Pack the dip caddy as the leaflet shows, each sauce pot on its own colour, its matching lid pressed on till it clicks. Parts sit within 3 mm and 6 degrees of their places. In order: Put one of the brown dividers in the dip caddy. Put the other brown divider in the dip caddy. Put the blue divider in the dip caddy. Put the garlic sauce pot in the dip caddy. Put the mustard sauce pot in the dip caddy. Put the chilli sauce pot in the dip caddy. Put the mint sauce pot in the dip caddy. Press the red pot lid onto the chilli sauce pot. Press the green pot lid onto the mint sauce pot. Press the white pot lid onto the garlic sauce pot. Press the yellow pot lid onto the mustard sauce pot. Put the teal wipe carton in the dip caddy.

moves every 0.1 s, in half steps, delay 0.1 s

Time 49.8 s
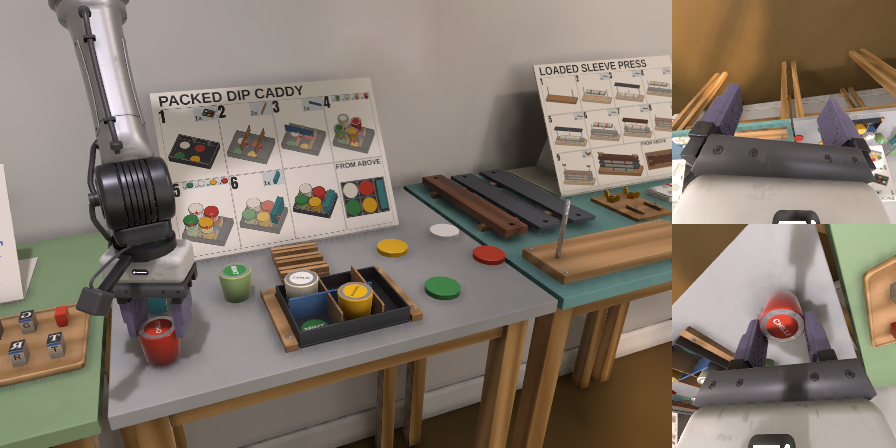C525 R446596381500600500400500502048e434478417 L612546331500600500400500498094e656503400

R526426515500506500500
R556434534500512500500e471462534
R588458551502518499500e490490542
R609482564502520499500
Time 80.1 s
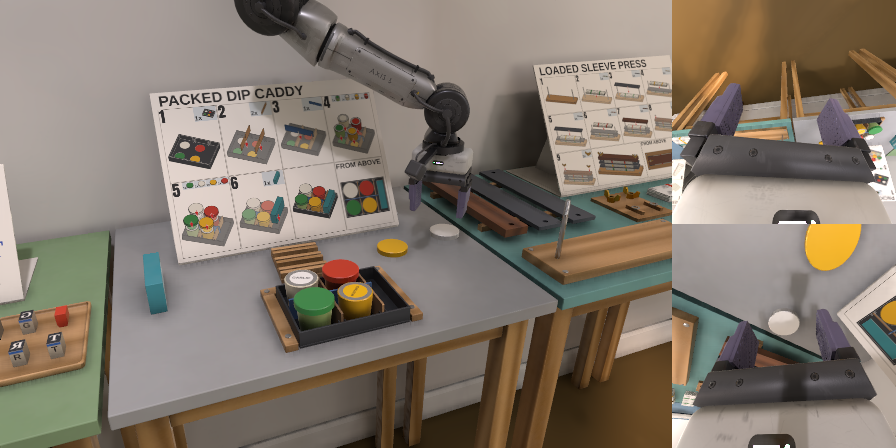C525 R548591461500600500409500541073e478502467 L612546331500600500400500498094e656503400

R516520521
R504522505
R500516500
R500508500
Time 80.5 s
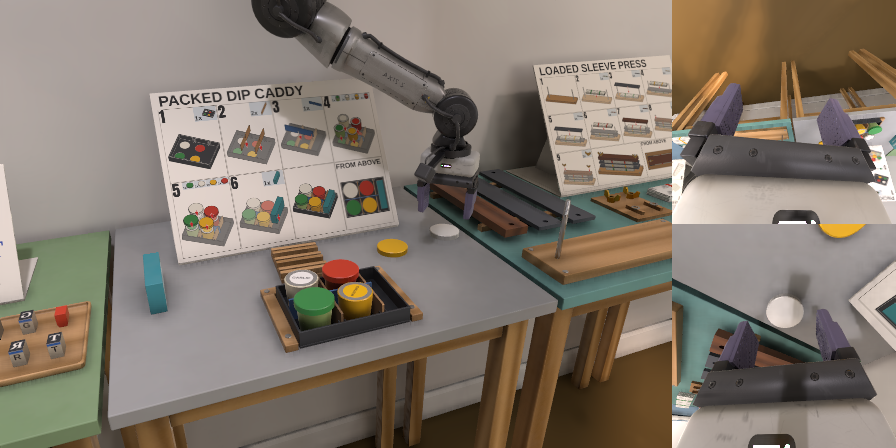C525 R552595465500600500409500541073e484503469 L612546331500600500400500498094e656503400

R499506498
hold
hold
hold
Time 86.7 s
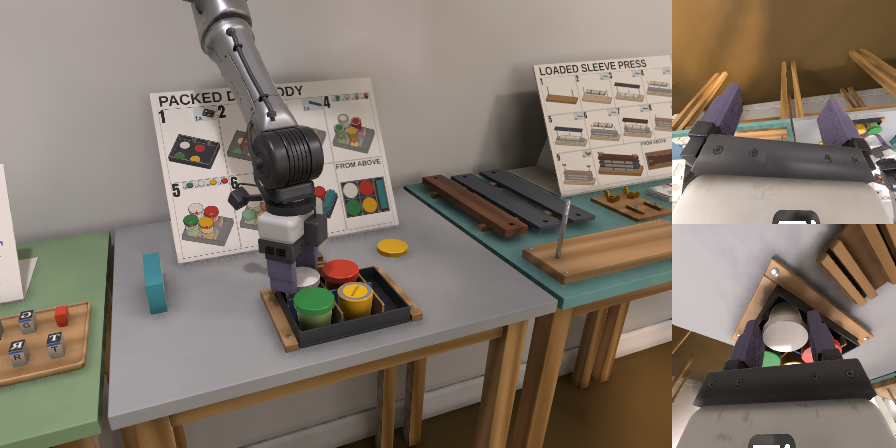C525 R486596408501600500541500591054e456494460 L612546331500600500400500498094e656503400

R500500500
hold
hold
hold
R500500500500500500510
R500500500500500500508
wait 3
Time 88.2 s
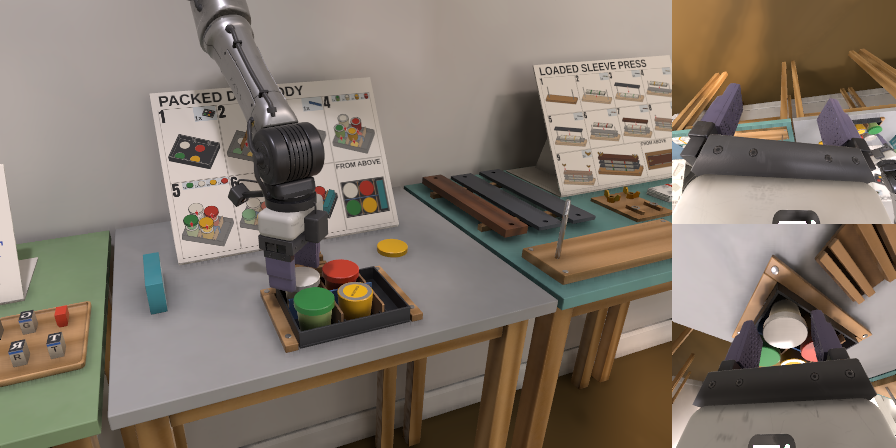C525 R486594408501600500541500591062e455493460 L612546331500600500400500498094e656503400

R564492562
R581498580
R592500591
R593500595501500502500
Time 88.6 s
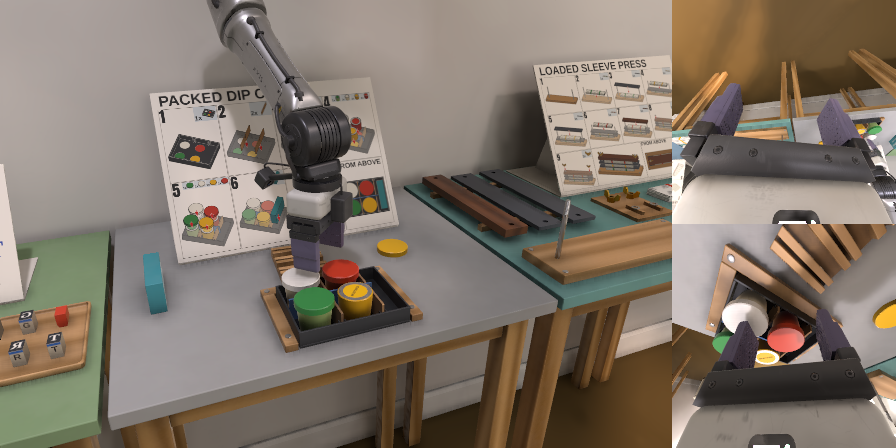C525 R497591419501600500541500591073e460492469 L612546331500600500400500498094e656503400

R593500595
R593500593
R585502585
R574504575
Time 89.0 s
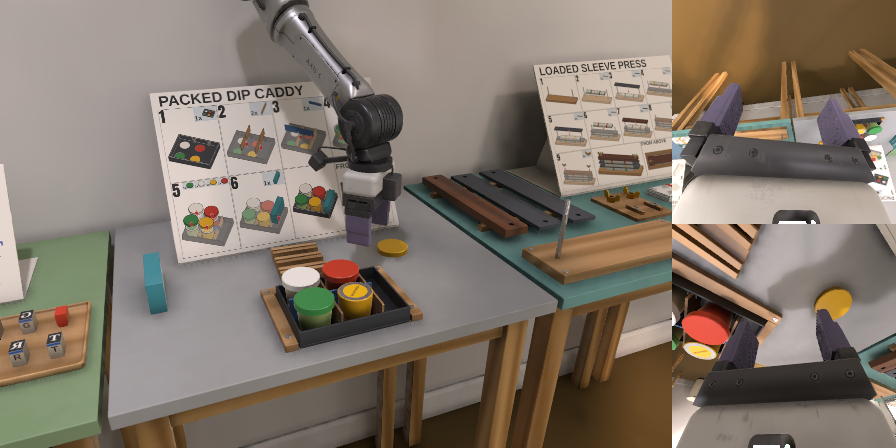C525 R517591439500600500541500591073e473491482 L612546331500600500400500498094e656503400

R552512549
R526522526
R508522508
R501516502
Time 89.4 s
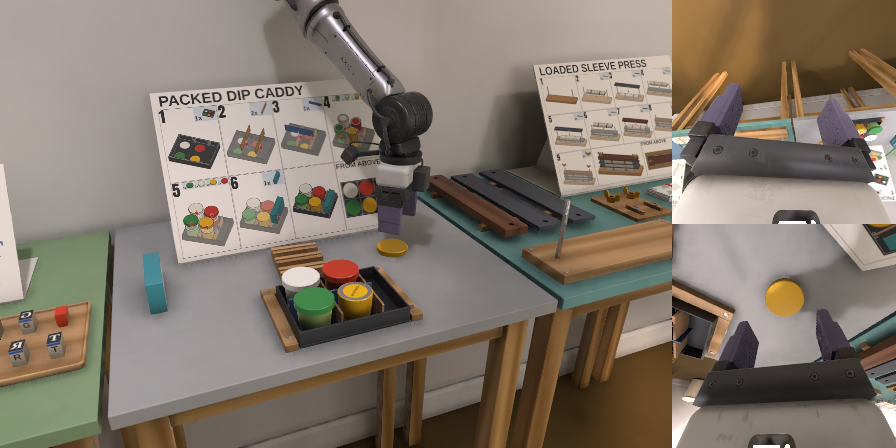C525 R528594450500600500541500591073e483491488 L612546331500600500400500498094e656503400

R500510500
R500508500
R500504500
hold
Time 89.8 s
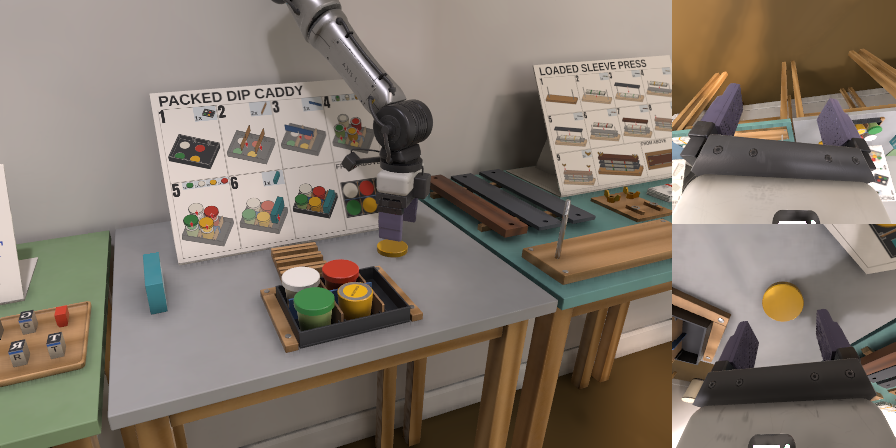C525 R528596450500600500541500591073e484492487 L612546331500600500400500498094e656503400

hold
hold
R500510500
R500522500
R500534500
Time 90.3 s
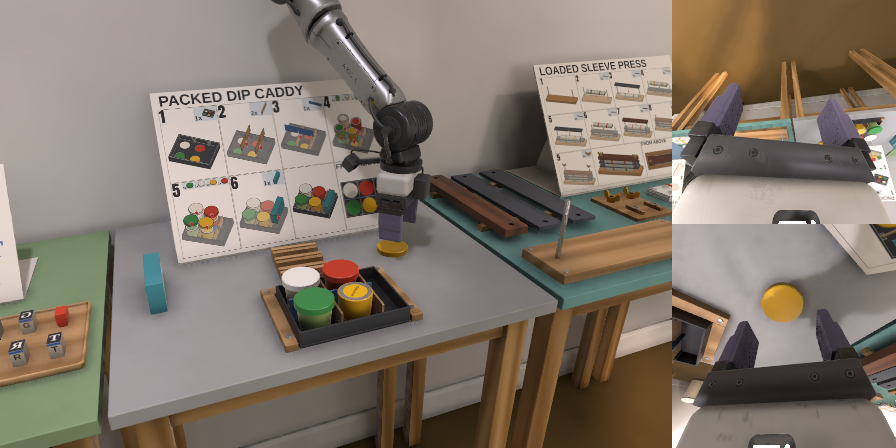C525 R528597451500600500541500591073e484492486 L612546331500600500400500498094e656503400

R500542500
R500538500
R500528500500500500460
R500514500500500500460
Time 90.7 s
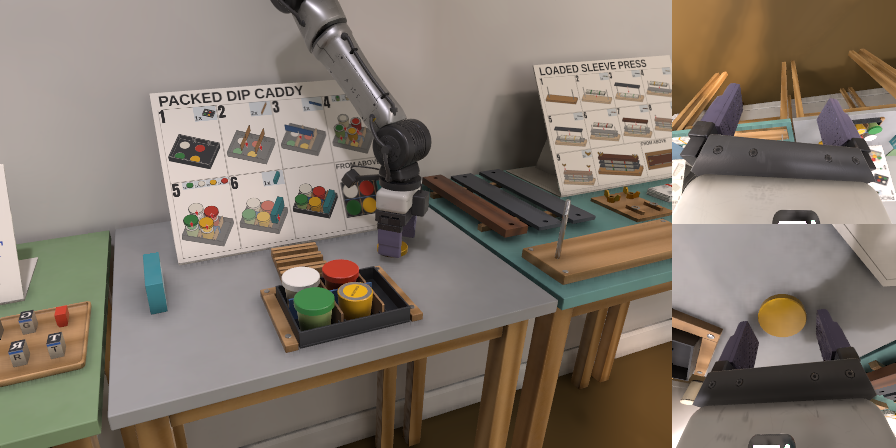C525 R528605450500600500541500591073e487496483 L612546331500600500400500498094e656503400

R500504500500500500460
R500500500500500500460
R500500500500500500460
R500500500500500500490
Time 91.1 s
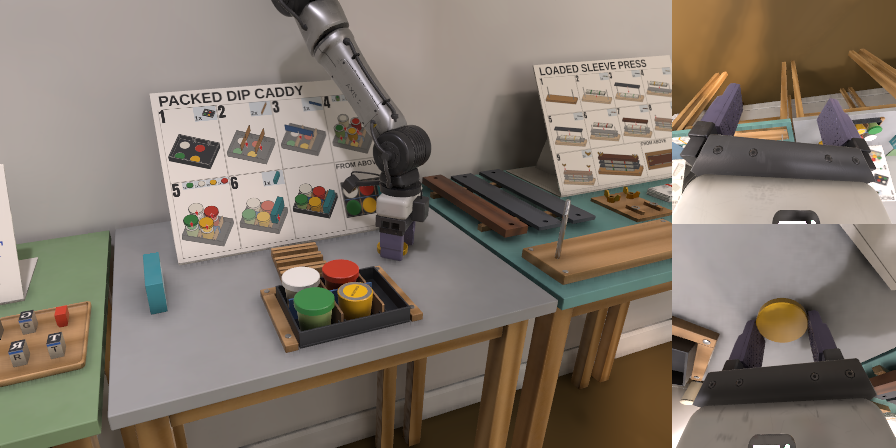C525 R528607450500600500541500591055e488497482 L612546331500600500400500498094e656503400

R500498500500500500490
R500488500500500500490
R497470499
R494444487
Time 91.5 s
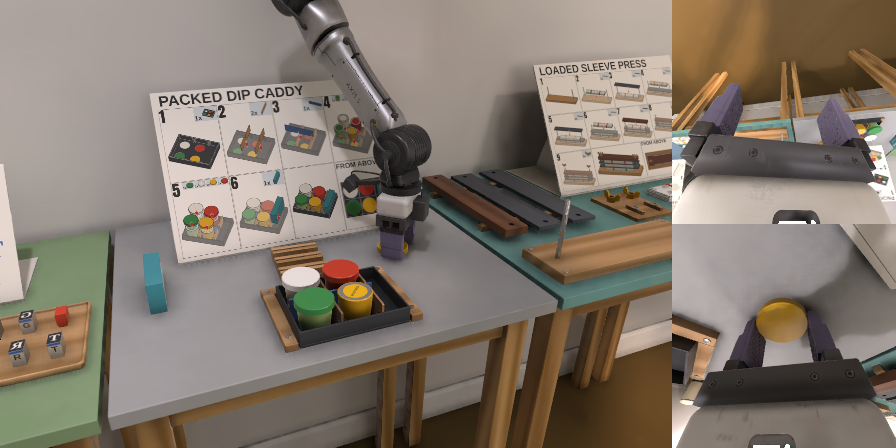C525 R528606450500600500541500591054e488496482 L612546331500600500400500498094e656503400

R489426470
R477432436
R467452403
R459476380
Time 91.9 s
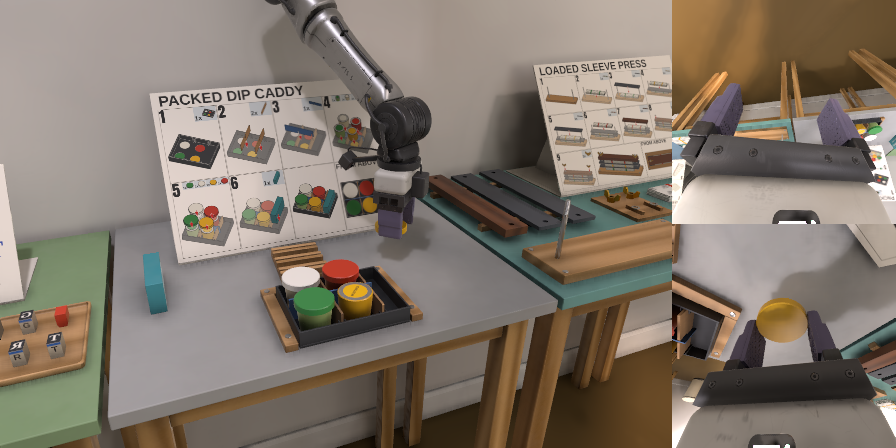C525 R526593444500600500541500591054e481492485 L612546331500600500400500498094e656503400

R457492375
R457500375
R458500379e483532427
R459500387
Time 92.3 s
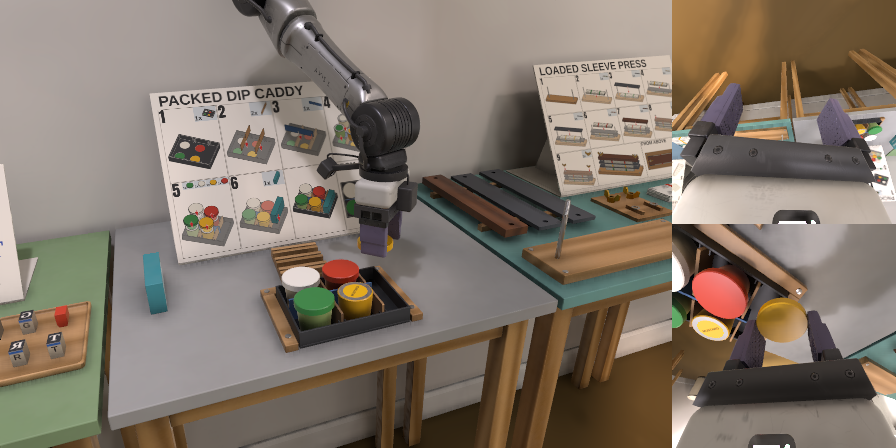C525 R517590420500600500541500591054e474498472 L612546331500600500400500498094e656503400

R467500405
R476502434
R487504460
R494508485
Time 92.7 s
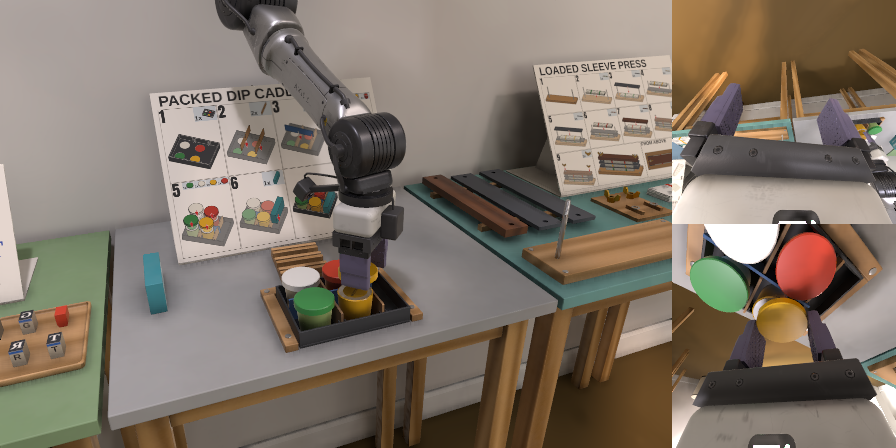C525 R511590400500600500541500591054e472503459 L612546331500600500400500498094e656503400

R498510496
R501510502
R501508502
R500504500
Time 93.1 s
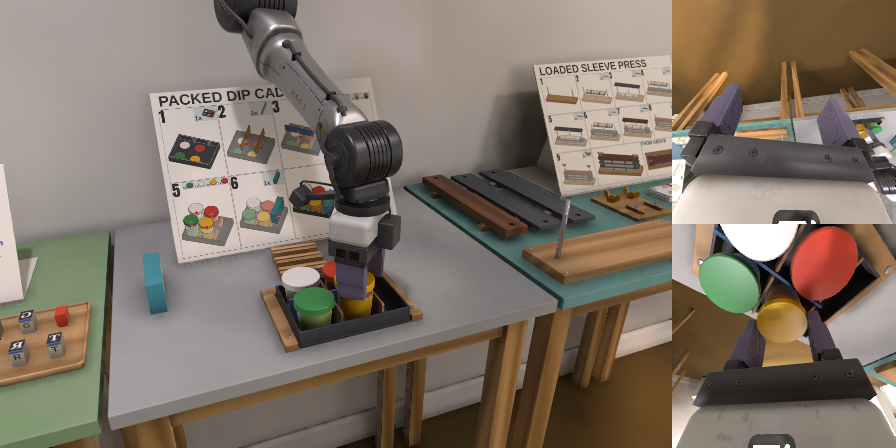C525 R510592398500600500541500591054e472504457 L612546331500600500400500498094e656503400

hold
hold
R502504499
R502508499
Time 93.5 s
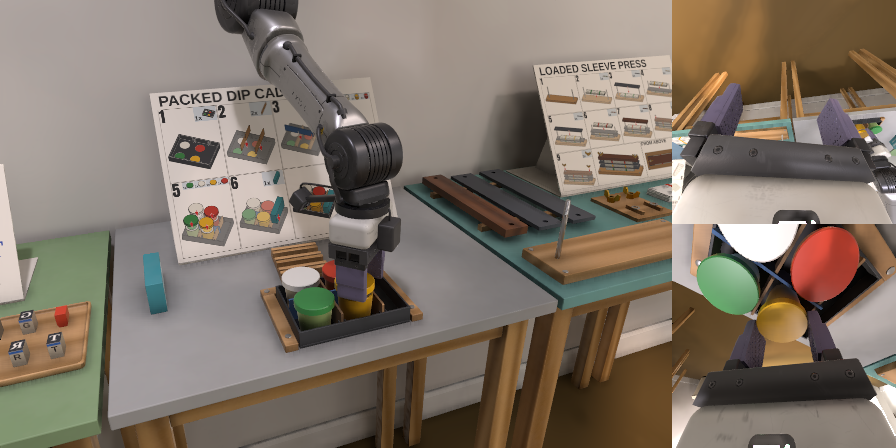C525 R510592398500600500541500591054e472504457 L612546331500600500400500498094e656503400

R502512499
R500512500
R500512500
R502510499
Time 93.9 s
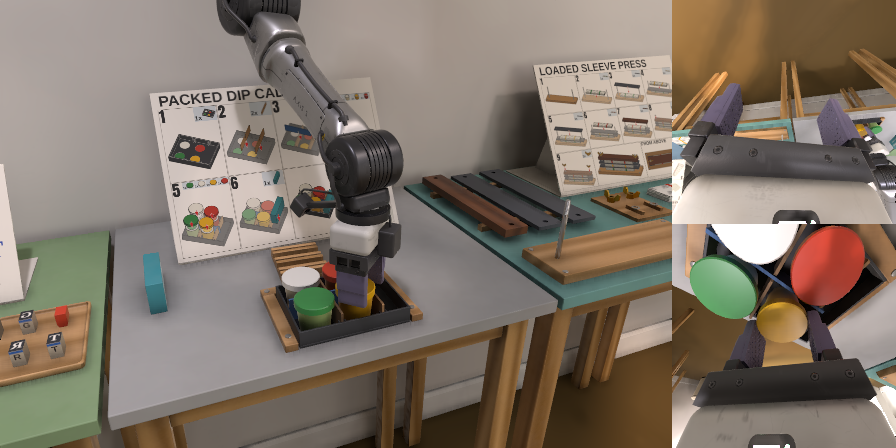C525 R510595398500600500541500591054e473504456 L612546331500600500400500498094e656503400

R500510500
R500510500
R500514500
R500516500
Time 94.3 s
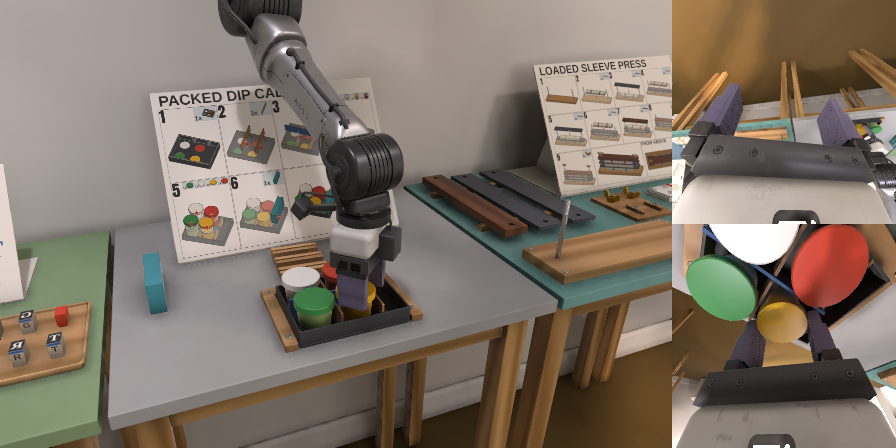C525 R510595397500600500541500591054e474505455 L612546331500600500400500498094e656503400

R500516500
R500514500
R500508500
R500502500
R500500500
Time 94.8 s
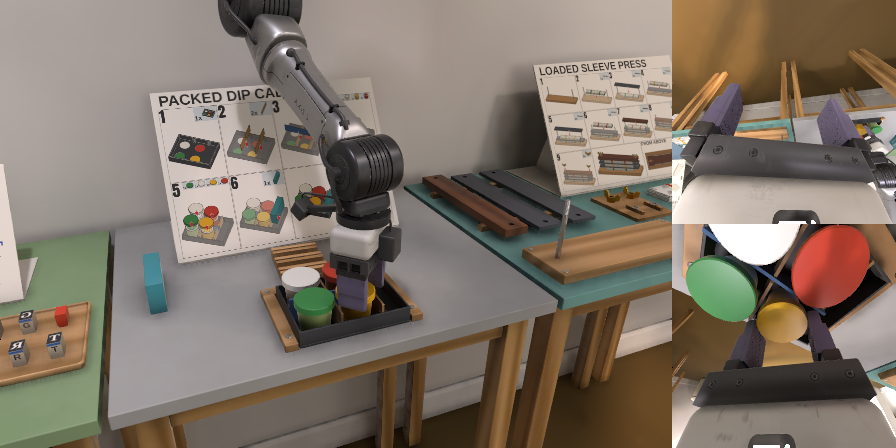C525 R510596397500600500541500591054e474505455 L612546331500600500400500498094e656503400

hold
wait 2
R500500500500500500510
R500500500500500500508
hold
